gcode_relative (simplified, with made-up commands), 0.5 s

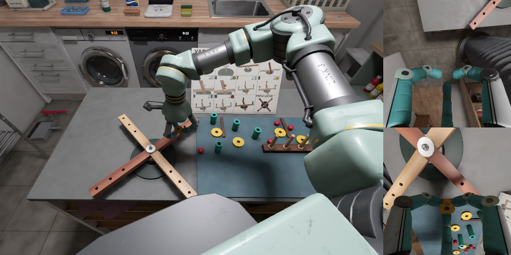R 487 -152 120, 0 0 -100, 55 -83 0, 24, tips 0 -20 132, 17 10 131, -18 9 131. L 382 319 294, 0 0 -100, 3 -100 0, 22, tips 0 19 133, 17 -10 133, -16 -10 133. Base. Head -24 50. Camera 97 -30 627, 59 -26 -77, -40 -92 0

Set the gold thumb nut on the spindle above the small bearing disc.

T1 G91 G1 X5.4 Y75.0 Z-2.5 A-0.2 B0.2 C12.6 S8.9
T2 G91 G1 X-0.1 Y0.7 Z-0.2 A0.0 B0.0 C0.0 S22.4
